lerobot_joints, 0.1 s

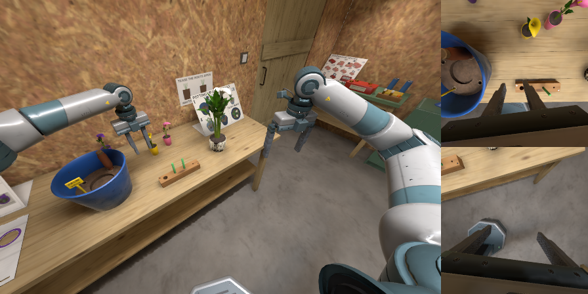R joints 70 59 -49 122 -86 115 -121, 490 -351 283, 0 0 -100, 0 -100 0, 128. L joints 92 31 -92 76 -88 90 -105, 721 216 211, 0 0 -100, 51 -86 -1, 47. Torso joints 726. Base. Camera 138 -20 678, 73 -17 -67, -23 -97 0
{"right_j1.pos": 70.2, "right_j2.pos": 59.4, "right_j3.pos": -49.4, "right_j4.pos": 121.6, "right_j5.pos": -86.5, "right_j6.pos": 114.9, "right_j7.pos": -120.6, "right_grip.pos": 100, "left_j1.pos": 92.2, "left_j2.pos": 30.7, "left_j3.pos": -92.1, "left_j4.pos": 75.6, "left_j5.pos": -88.1, "left_j6.pos": 89.6, "left_j7.pos": -104.6, "left_grip.pos": 37, "t1.pos": 725.6, "forward.pos": 0.0, "left.pos": 0.0, "turn_left.pos": 0.0}

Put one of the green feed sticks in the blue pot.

{"right_j1.pos": 70.1, "right_j2.pos": 59.5, "right_j3.pos": -49.4, "right_j4.pos": 121.7, "right_j5.pos": -86.5, "right_j6.pos": 114.9, "right_j7.pos": -120.6, "right_grip.pos": 100, "left_j1.pos": 90.5, "left_j2.pos": 24.5, "left_j3.pos": -92.6, "left_j4.pos": 75.6, "left_j5.pos": -89.1, "left_j6.pos": 88.0, "left_j7.pos": -92.9, "left_grip.pos": 37, "t1.pos": 725.8, "forward.pos": 0.0, "left.pos": -0.1, "turn_left.pos": 0.0}
